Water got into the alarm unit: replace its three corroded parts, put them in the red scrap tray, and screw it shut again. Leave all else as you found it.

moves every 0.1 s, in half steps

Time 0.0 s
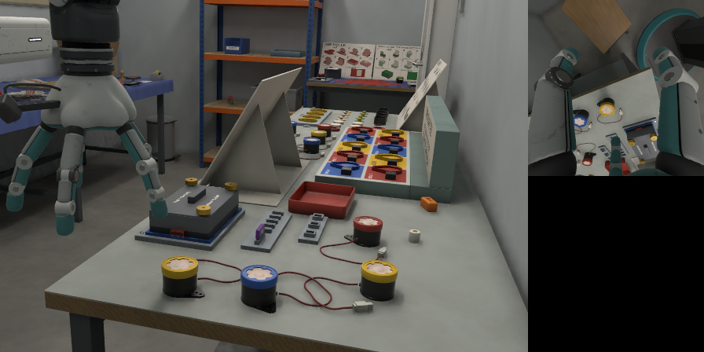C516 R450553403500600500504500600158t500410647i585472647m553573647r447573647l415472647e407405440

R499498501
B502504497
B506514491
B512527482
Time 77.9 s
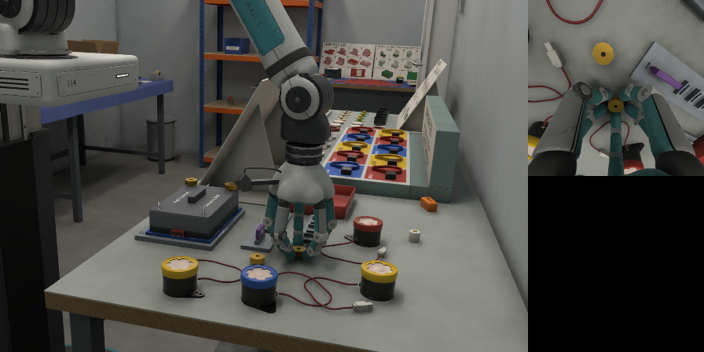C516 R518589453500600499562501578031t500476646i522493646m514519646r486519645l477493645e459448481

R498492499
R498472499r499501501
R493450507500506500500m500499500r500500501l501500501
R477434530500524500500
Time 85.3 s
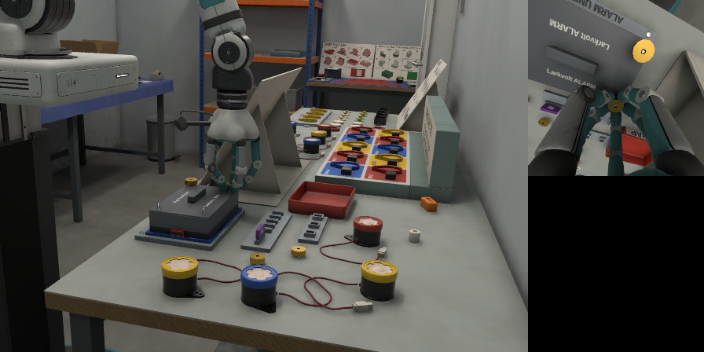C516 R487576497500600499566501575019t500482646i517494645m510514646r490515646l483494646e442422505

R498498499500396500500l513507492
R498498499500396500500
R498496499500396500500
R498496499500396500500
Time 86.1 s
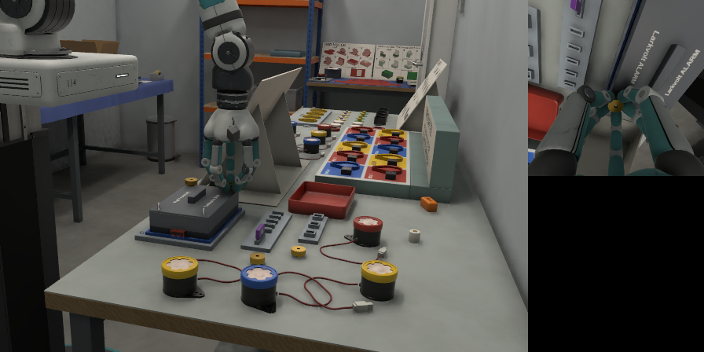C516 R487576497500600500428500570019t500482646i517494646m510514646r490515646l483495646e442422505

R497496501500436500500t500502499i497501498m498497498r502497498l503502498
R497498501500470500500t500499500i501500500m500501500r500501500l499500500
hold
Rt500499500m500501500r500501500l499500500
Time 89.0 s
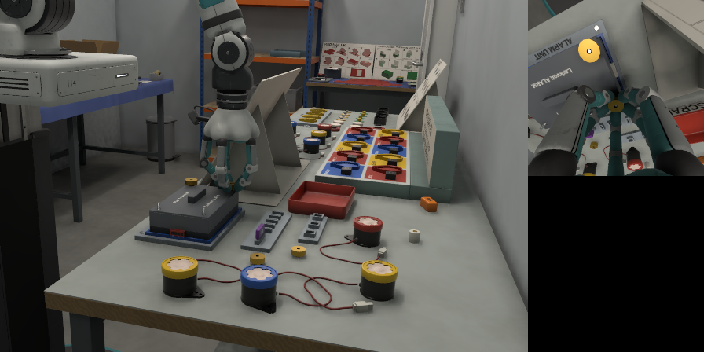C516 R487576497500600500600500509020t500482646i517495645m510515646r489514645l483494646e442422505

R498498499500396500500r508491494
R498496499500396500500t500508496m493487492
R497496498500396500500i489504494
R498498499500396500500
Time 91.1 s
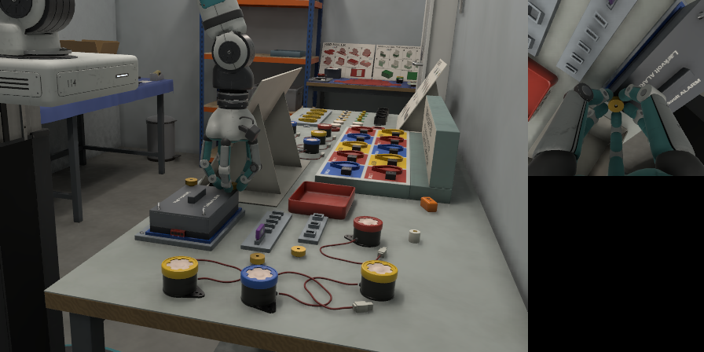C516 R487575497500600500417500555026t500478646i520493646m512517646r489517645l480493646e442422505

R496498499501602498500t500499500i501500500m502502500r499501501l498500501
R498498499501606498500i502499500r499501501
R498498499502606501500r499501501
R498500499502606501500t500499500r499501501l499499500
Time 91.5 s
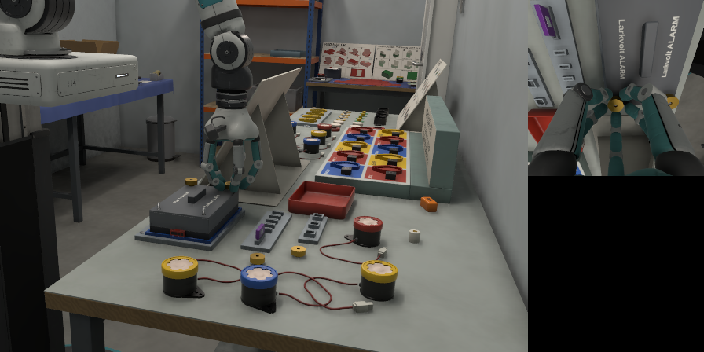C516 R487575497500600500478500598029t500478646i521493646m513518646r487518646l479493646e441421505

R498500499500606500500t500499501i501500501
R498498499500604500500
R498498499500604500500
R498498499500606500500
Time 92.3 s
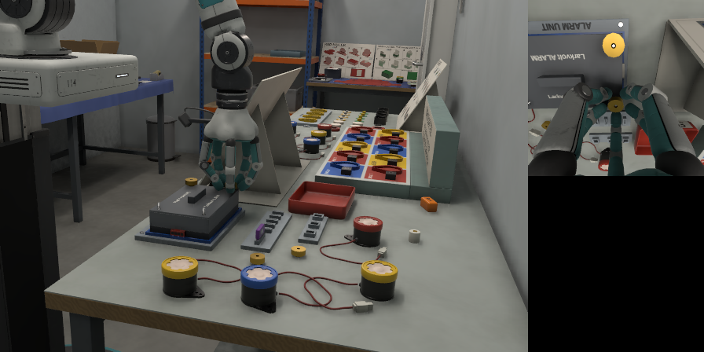C516 R487575497501600500597499524030t500477647i523493647m514519646r487519646l478493646e441421505

R498498499502606501500t500506499i495502499m498497500r502496500l504502500
R498500499500598500500t500505500i495502500r503496500
R498498499500558500500t500504500i496501500m497496500r503496500l504501500
R498498499500510500500t500501499i499500499m499499499r501498499l502500499
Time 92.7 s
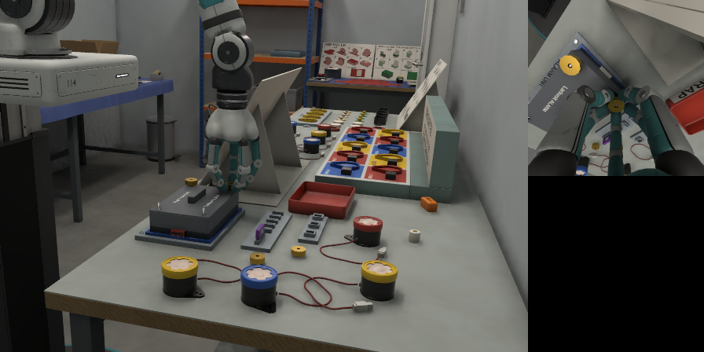C516 R487575497500600500592500461023t500481647i518494647m512516647r489516647l481494647e442422505

R498498499501458498500t500505497i494502496m496495496r504494496l507502496
R498498499501418498500t500509495i488504493m493490493r507489492l512504493
R498498499500398500500t500510495i487504493m493489493r509489492l513505493
R498498499498396499500l512505493
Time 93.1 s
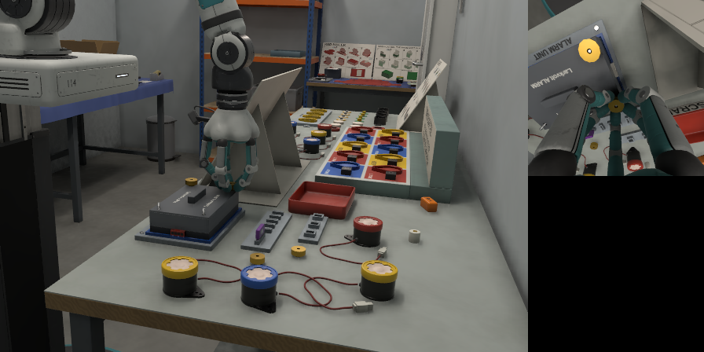C516 R487576497500600500600500509020t500482646i517495645m511515645r489514646l483494645e442422505

R497496501498396499500
R497496501500396500500
R498496499500396500500
R498496499500396500500
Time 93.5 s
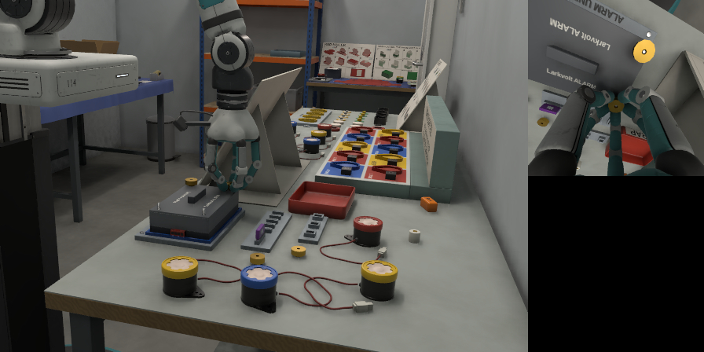C516 R487576497500600500566500575020t500482646i517495645m511515645r489514646l483494645e442422505

R497498501500396500500
R497498501500396500500
R497496501500398500500
R497496501500398500500i488502494r510490493
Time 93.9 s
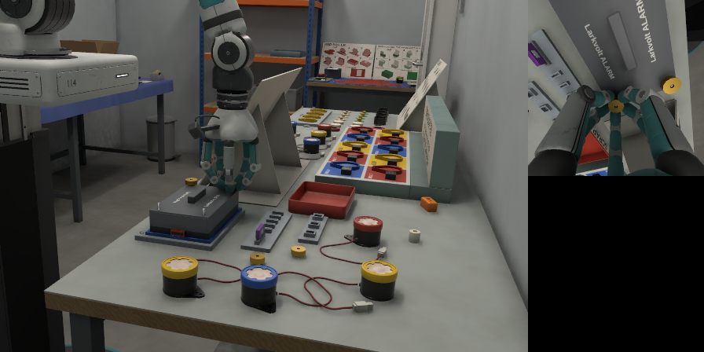C516 R487576497500600500496500600020t500482646i517495645m511514645r489514646l483494645e442422505

R497498501501396498500
R497498501501396498500
R497498498498396499500
R497498498498402499500t500507496i491502495m495493496r507493495l508504495
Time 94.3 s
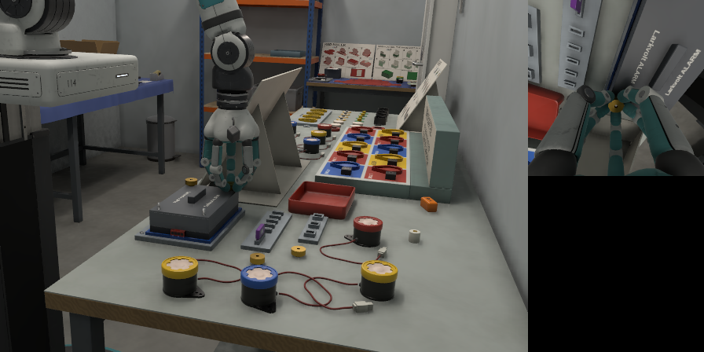C516 R487576497500600500428500569020t500482646i517494645m511514645r489514646l483495645e442422505

R497496501500436500500t500502499i497501499m498498499r502497499l503501499
R498498499500472500500t500499500i501500500m500501500r499500500l500499500
R498498499500492500500l499500500
Rt500499500m501500500r500501500
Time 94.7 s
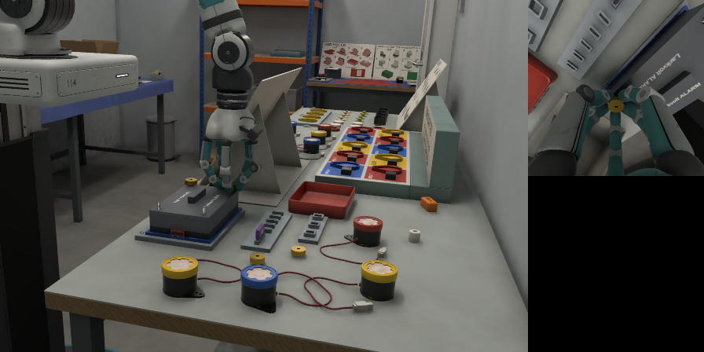C516 R487575497500600500410500545023t500480646i518494646m512516646r488515646l482493646e442422505

Ri501499500m501500500l499500500
Rt500498499i502499499m501501499r499502499l498500499
R498498499501506498500m501501499
R497498498501542498500t500499500i501499500m501501500l499500500
R497498498500582500500
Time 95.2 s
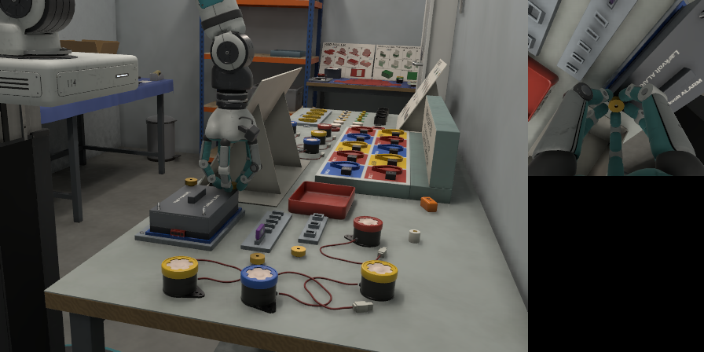C516 R487575497501600500417500555027t500478645i520493645m513517645r487517645l480494645e441421505

R498498499500602500500t500499501i501500501m500501501r500501501l499499501
R498498499500606500500i501500501m500501501r500502501l498499501
R497498501502606501500t500499501i501500501m500501501r499502501
R497498501502606501500
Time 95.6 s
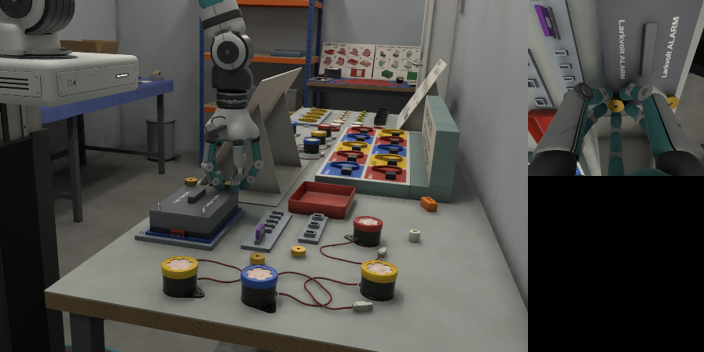C516 R487575497500600500478500598029t500478647i522493646m513518646r487518646l479493646e441421505

R498498499500606500500t500499500i501500500m500501500
R498498499500604500500
R498498499500604500500
R498498499500606500500
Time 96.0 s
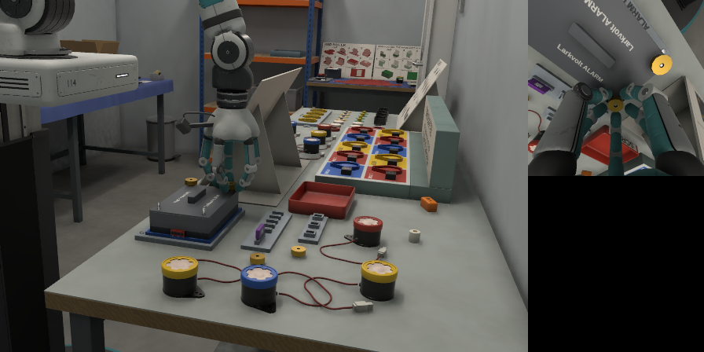C516 R487575497500600500552500585031t500477647i522493646m513519646r486519646l478493646e441421505

R497498498500606500500
R497498498501606498500
R498498499501606498500
R498498499500606500500t500502500i499500500m500499500r501499500l501501500
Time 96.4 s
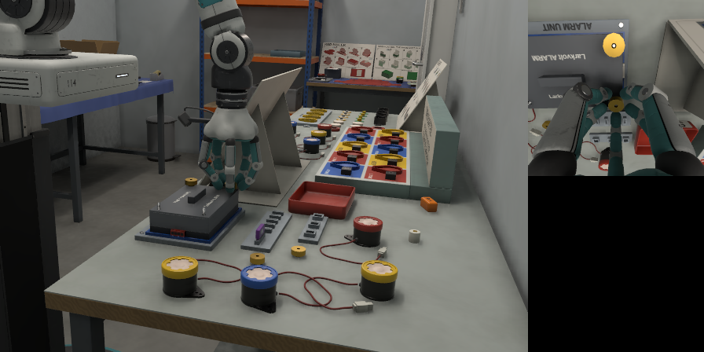C516 R487575497501600500597499524031t500477647i522493646m513519646r486519646l478493646e441421505

R498498499502606501500t500505500i496501500m498497500r503496500l504502500
R498500499503598499500
R498500499500558500500t500505500i495501500m498497500r503496500l504501500
R497498498500510500500t500501500i499500500m500499500r501499500l501500500
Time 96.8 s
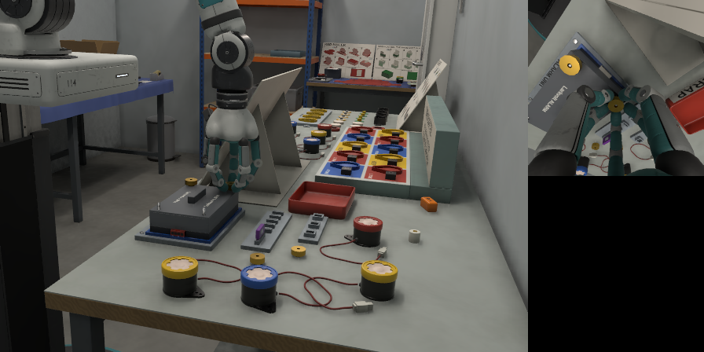C516 R487575497500600500592500461023t500481647i519494647m512516646r489516647l481494647e441422505

R498498499500458500500t500504498i495502497m497496498r503495497l505501497
R498498499500418500500t500507496i491503495m494492495r506491494l510503495
R498498499500398500500t500508495i490503494l510504494
R498498499500396500500t500508495i489503494m495491494r507491493l510505494
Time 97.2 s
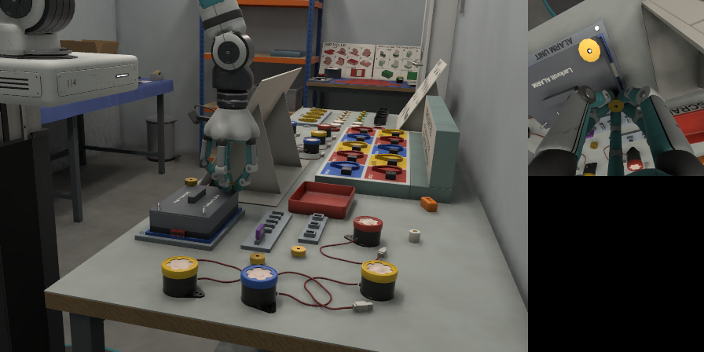C516 R487575497500600500600500509020t500482646i518495646m510515646r489514646l483494646e442422505

R498496499501396498500t500509495i488503493m494490494r508490493l511505493
R497496501501396498500i487503493r508489492l512505493
R497496501498396499500r508489493l512506493
R498496499498396499500i487502493m494490494
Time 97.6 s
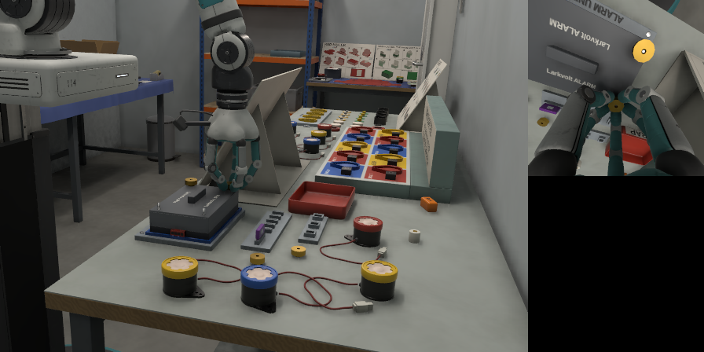C516 R487575497500600500566500575020t500482646i517495645m510515645r489514646l483494645e441422505

R498496499500396500500
R498498499500396500500
R498498499498396499500
R497496501498396499500
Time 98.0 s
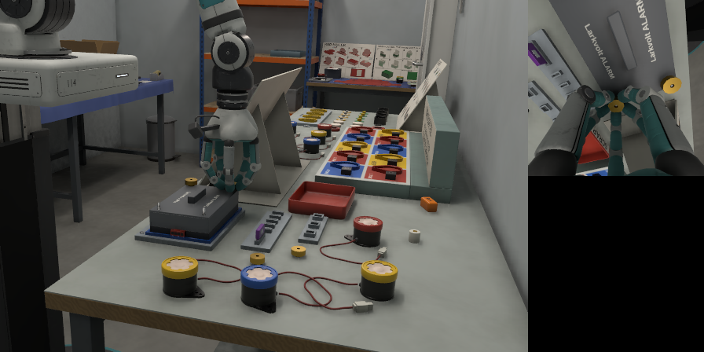C516 R487575497500600500495500600020t500482646i517494645m510514645r490514646l483494645e442422505

R497496501500398500500
R498496499500398500500
R497496498500396500500
R497496498500402500500t500507496i490502495m495493495r506492495l509504495
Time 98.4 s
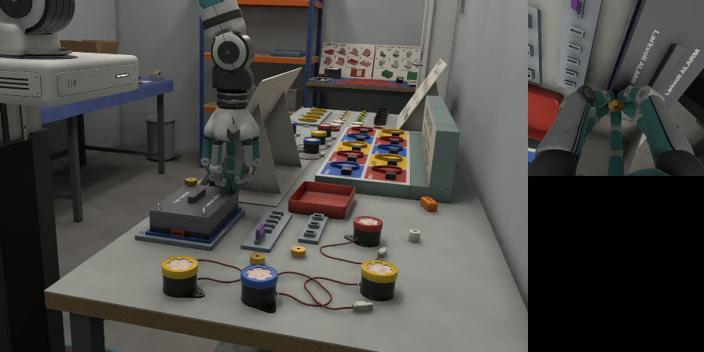C516 R487575497500600500428500569020t500482646i517494645m511514645r490514646l483494645e441421505

R498498499500436500500t500502499i497501499m498497499r502497499l503502499
R498498499501472498500t500499500i501500500m501500500r499500500l499500500
R498498499501492498500m501500500
R498498499500498500500m501500499r500501499
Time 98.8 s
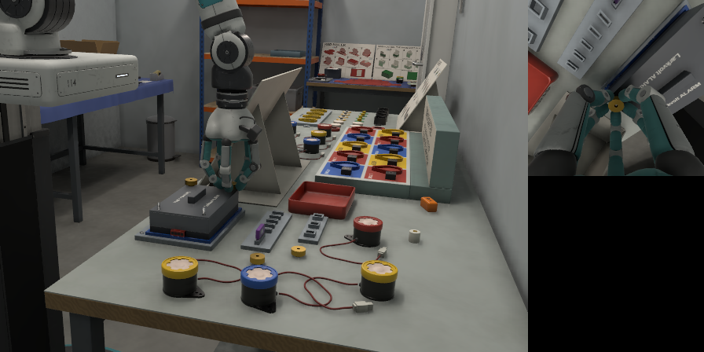C516 R487575497500600500411500545023t500481646i519494646m511516646r488515646l482494646e441421505

Rt500499499i501499499m501501499r500501499l499500499
Rt500498500i502499500m501501500r499502500l498500500
R496498499500508500500t500498500m501501500r499501500
R496498499500544500500i501500500
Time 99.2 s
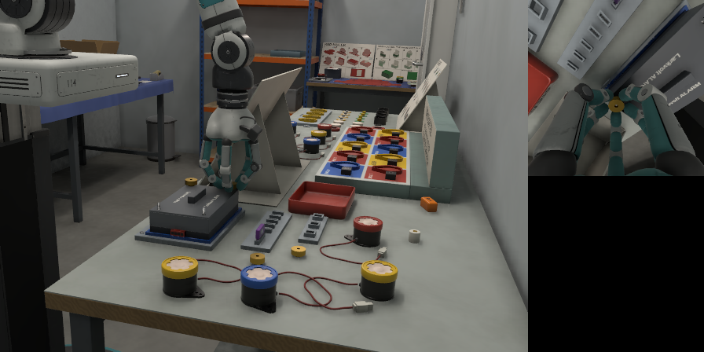C516 R487575497500600500411500546026t500479646i520494646m512517645r488517646l480494646e441421505

R498498499500582500500t500499500r499501500
R498498499501600498500t500498501i501499501m501501501l498499501
R498498499501604498500m501502501r499501501
R497498498500606500500r499501501
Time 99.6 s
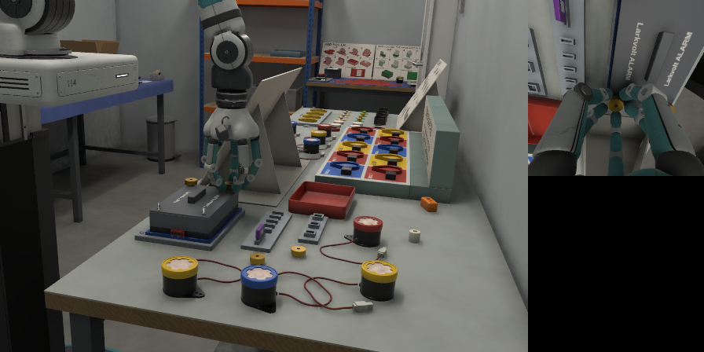C516 R487575497501600500459500591029t500477646i522493646m513518646r487518646l479493646e441421505

R498498499502606501500i501500500
R498500499502606501500l499500500
R498500499500606500500
R497498498500606500500
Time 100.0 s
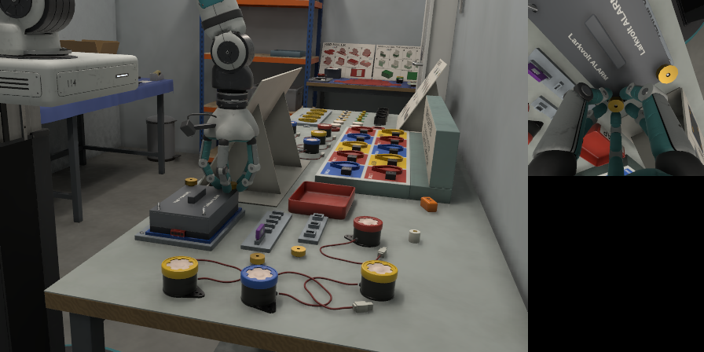C516 R487575497500600500535500594030t500477647i522493646m514519646r486519647l478493646e441422505

R496498499500606500500
R498498499500606500500
R498498499500606500500
R498498499501606498500
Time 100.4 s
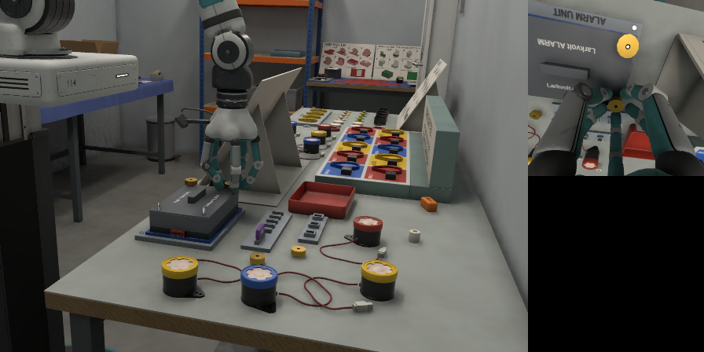C516 R487575497500600500591500542030t500477647i522493646m514519646r486519647l478493646e441421505

R497498501501604498500t500502500i499500500m500499500r501499500l501500500
R498498499502604501500t500505500i496501500m498497500r503496500l504501500
R498498499502598501500t500505500
R497500498500560500500t500504500i496502500m497497500r503496500l505501500
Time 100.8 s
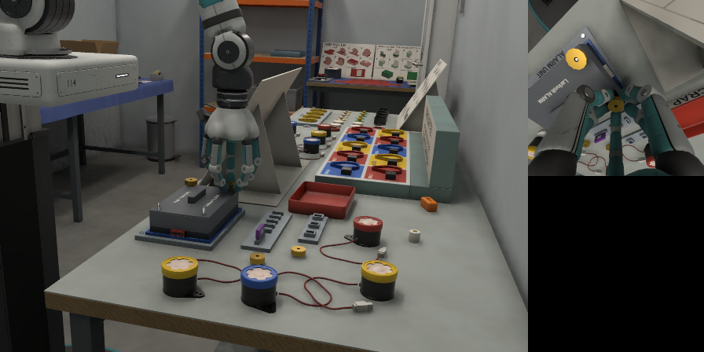C516 R487575497500600500595500468024t500481647i520493647m512517646r488516647l480494647e441421505

R497498498500512500500t500501500i499500500m499500500r501499500l501500500
R498498499500458500500t500504497i495502497m497496497r504494496l505502497
R498500499500418500500t500507496i490503495m494492495r506490494l509503495
R497498501501398498500t500508495i490503494m494491494r507490493l510504494
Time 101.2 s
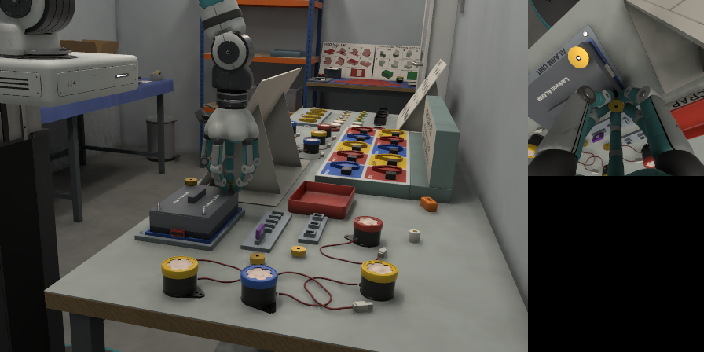C516 R487575497500600500599500489021t500482646i517495646m511516646r489515646l483494646e441422505

R497498501501396498500t500508496i490503495m494490495r508490493l510504494
R498498499498396499500t500509495i489503494m494489494r509489492l512505493
R498496499498396499500t500509495r509488492
R497496501500396500500m494489493
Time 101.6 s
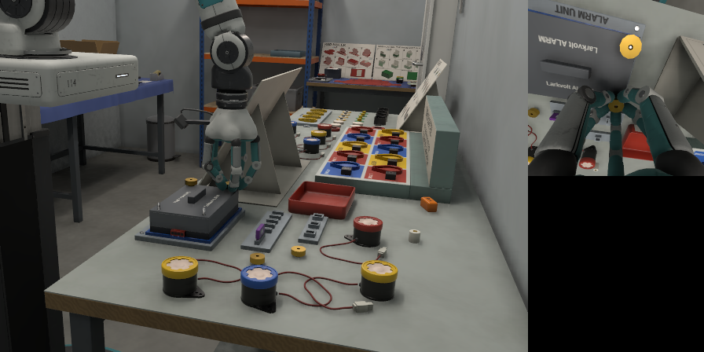C516 R487575497501600500579500561020t500483646i517494645m510515645r489514646l483494646e441421505

R497498501500396500500i489504494
R498498499500396500500
R496498499500396500500
R496498499498396499500
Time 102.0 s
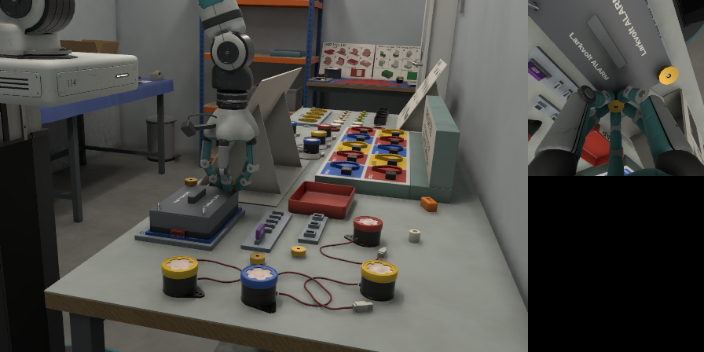C516 R487575497500600500515500599019t500483646i517494645m510515645r489514646l483494646e441422505

R497496501498396499500
R497496501500396500500
R497498498500396500500
R497498498500396500500
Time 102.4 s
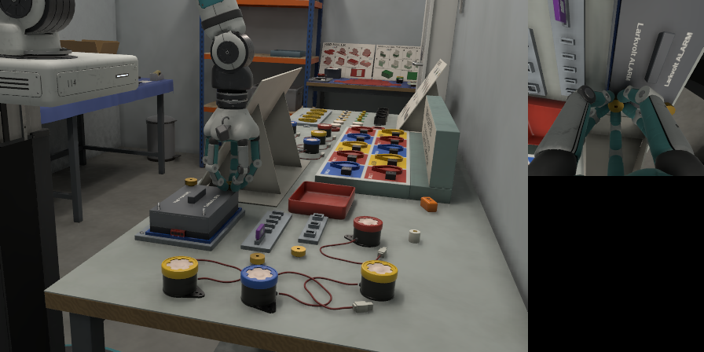C516 R487575497500600500442500582019t500482646i517494645m510515645r489514646l483494646e441421505

R497498501500404500500t500508496i492503495m496492495r507492494l509504495
R497498501500436500500t500503499i497501499m499497499r502497499l503501499
R496498499500470500500t500499500i500501500m500501500r499500500l499500500
Ri501500500r499500500
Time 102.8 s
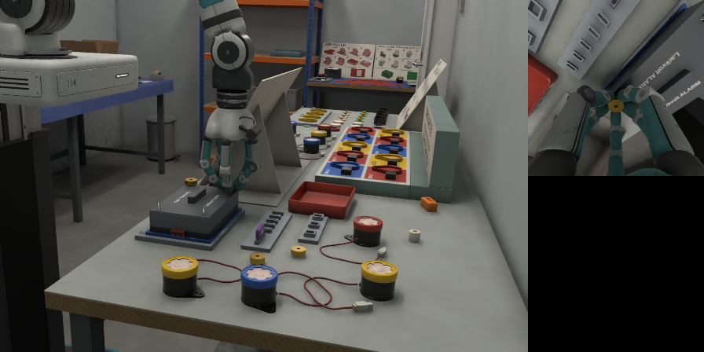C516 R487575497500600500411500545021t500481646i518494646m511515646r489514646l482493646e441421505

Rm500501500r500501500l499500500
R498498499t500500499m501501500r500501500
Rt500498500i502499500m502502500r499502500l498500500
R498498499500508500500t500498499l498500499
R498498499500542500500m500500499
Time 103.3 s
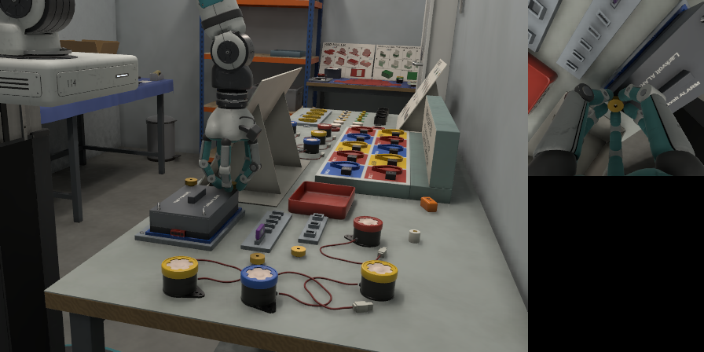C516 R486575497500600500412500547026t500479646i520493646m512517645r487516646l480493646e441421505

R498498499501582498500t500499500i501500500m500500501r499502500l499500500
R498498499501602498500t500499501i501500500m501501501r499502500l499500501
R498498499500606500500t500499501i502500501l499500501
R498498499500604500500l499500501
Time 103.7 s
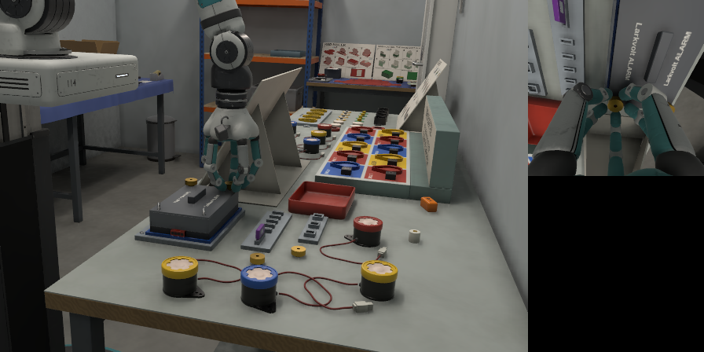C516 R487575497500600500460500592029t500477646i521493646m513518646r486518646l479493646e441421505

R498498499500604500500t500499500r500501500
R498498499500606500500
R498498499502606501500m501501500
R498498499502606501500
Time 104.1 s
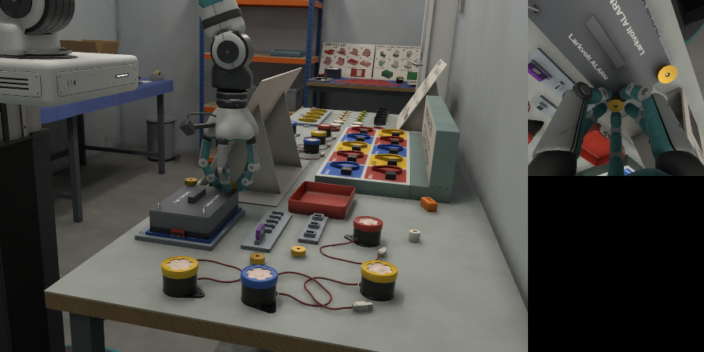C516 R487575497500600500535500594030t500476646i522493647m513518646r486519646l478493647e441421505

R498498499500606500500
R498498499500606500500
R498498499500606500500
R497498498500604500500
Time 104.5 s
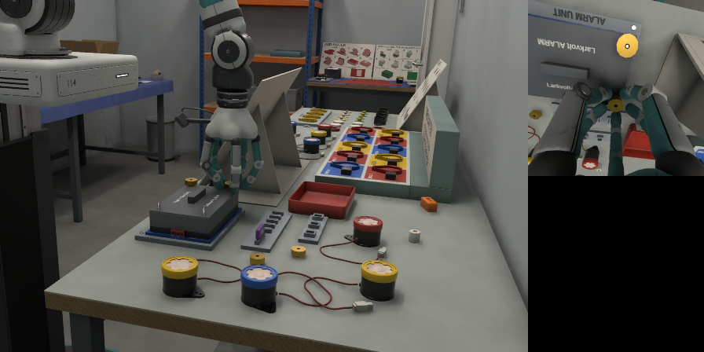C516 R487575497500600500591500542031t500476646i522493647m514519646r486519646l478493647e441421505

R497498498501604498500t500501500i498501500m500499500r501499500l502500500
R498498499501606498500t500504500i495502500m498497500r503496500l505501500
R498498499500598500500t500504500l505502500
R498500499500558500500t500504500i496501500m497497500r503496500l505502500
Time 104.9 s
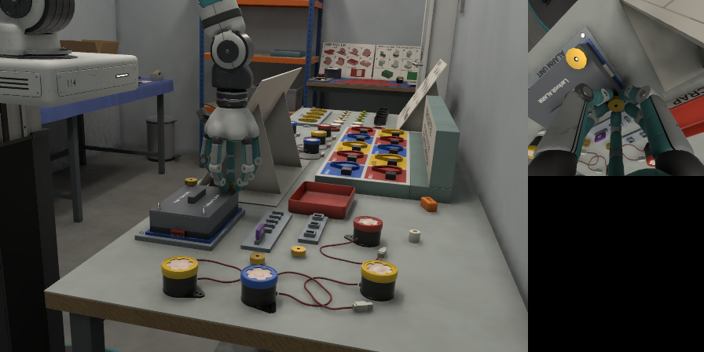C516 R487575497500600500595500468025t500480646i519494647m513517646r488516647l481494647e441421505

R498500499500510500500t500504500i499500500m497497500
R498498499500458500500t500502499i495502498m498498499r502497498l505501498
R498498499500418500500t500505496i489504494m495493495r506492494l510503494
R498500499500400500500t500509494i484505491m493488492r509488491l515505490
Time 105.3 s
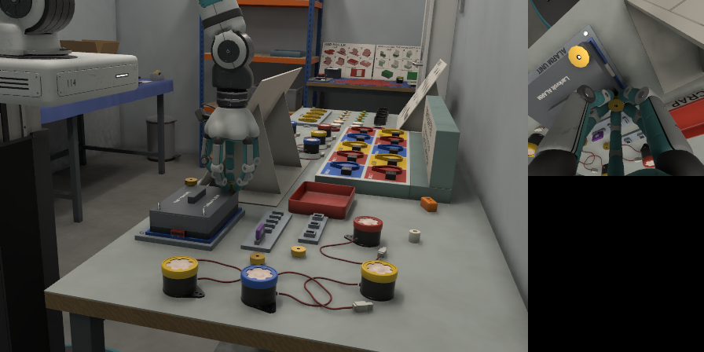C516 R487575497500600500598500481022t500481647i518494647m511516646r489515647l483494647e441421505

R498498499500396500500
R497496501500396500500m494490494
R497498501500396500500r509490493l513505492
R498498499500396500500i485504491
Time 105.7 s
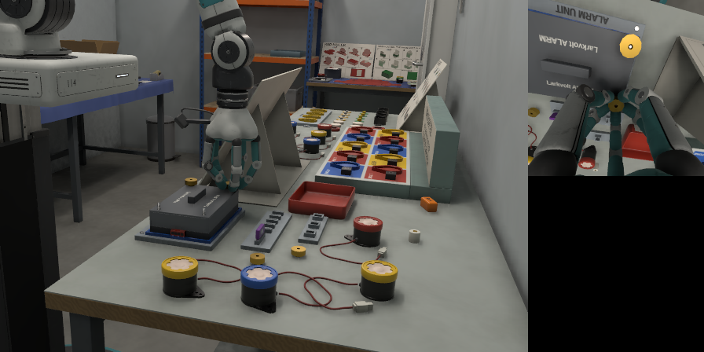C516 R487575497500600500579500561020t500482645i517495646m511515645r489514646l484494646e441421505

R498496499500396500500
R498496499500396500500
R498498499501396498500
R498498499501396498500
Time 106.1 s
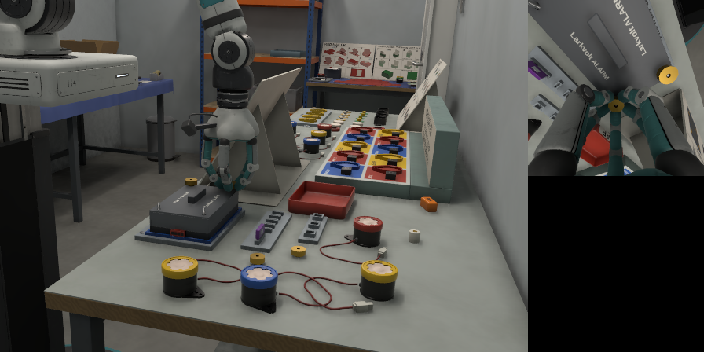C516 R487575497500600500514500599020t500482645i517495646m511515645r489514646l484494646e441422505

R497496498498396499500
R498496499498396499500i485503492r510490493l513506493
R497498501500398500500
R498498499500398500500
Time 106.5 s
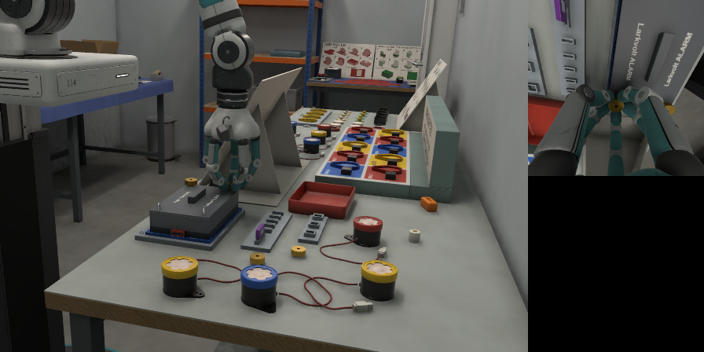C516 R487575497500600500442500582020t500482645i517494646m511514645r490514646l483495646e441421505

R497498498500402500500t500506497i488503494m494493495r507492495l510504494
R498498499500434500500t500502499i496501498m498498498r502497498l504501498
R498498499501472498500t500499500i501500500m500501500r499500500l500499500
R497498498501492498500l500499500
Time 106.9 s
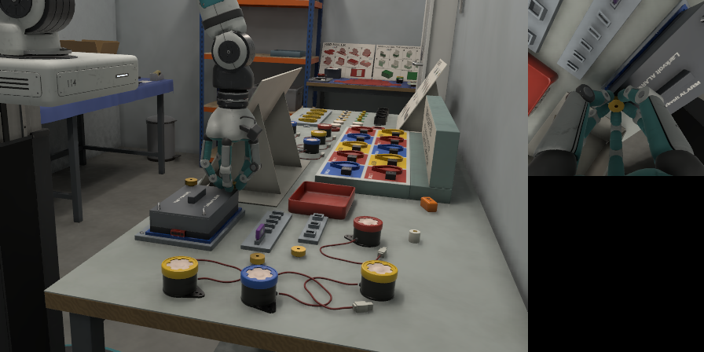C516 R487575497500600500411500545022t500481645i518494647m511516646r489515646l483495646e441421505

R497498498t500499500m501500500r500501500l499500500
Rt500499500i501500500m501500500r500501500
Rt500498500i502499500m501501500l499500500
R498498499500508500500r499501499l499500499
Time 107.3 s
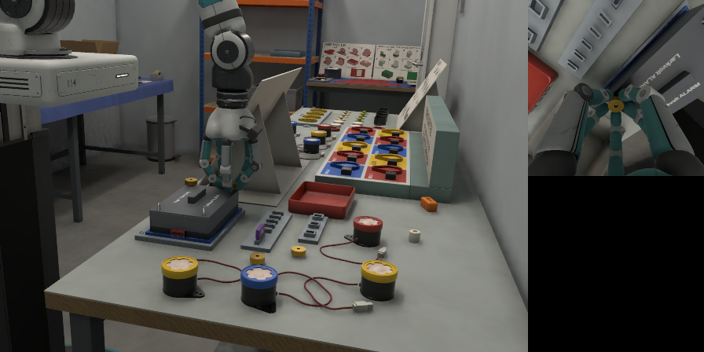C516 R487575497500600501411500545025t500479646i520494647m512516646r488516646l481494647e441421505

R498498499498542499500t500500499l499500499
R498498499497578501500t500501500
R497498501500598500500t500501500r500501500
R497498501500604500500
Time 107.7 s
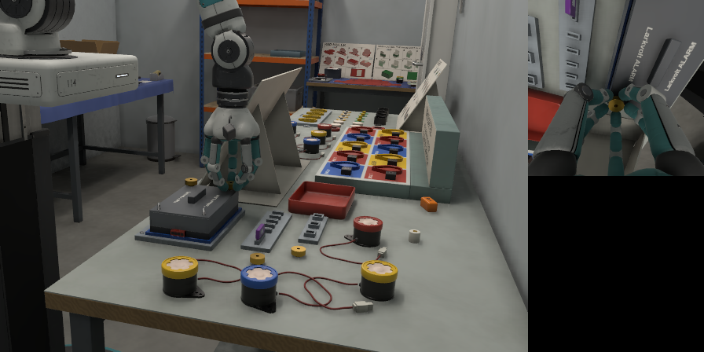C516 R487575497500600500449500586026t500479645i520493647m513517646r488517645l480494646e441421505

R497498498500606500500t500499501i502500500m501501501r499502501l498499501
R498500499500606500500t500498501
R498500499501606498500
R498498499501606498500m501501500l499499500
